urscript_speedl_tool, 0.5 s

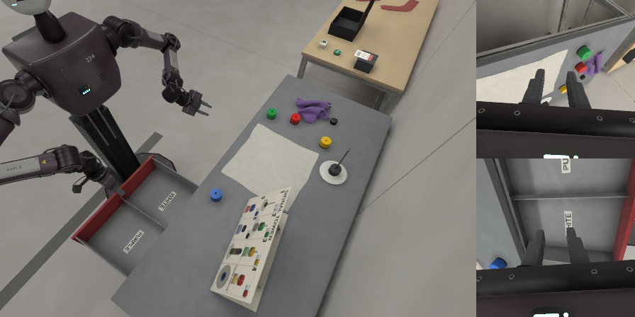R -472 993 454, 28 95 -11, -80 30 52, 30. L -127 949 876, 68 71 20, 37 -56 74, 30. Base. Camera 1937, 2 85 53, 100 -3 0

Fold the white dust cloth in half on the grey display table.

speedl(in_tool([-0.027, -0.201, -0.084, -0.23, -0.07, 0.02]), a=5) # right
rq_move(186) # right
speedl(in_tool([0.000, 0.000, 0.000, 0.00, 0.00, 0.00]), a=5) # left
rq_move(185) # left
set_base([0.000, 0.000, 0.000])
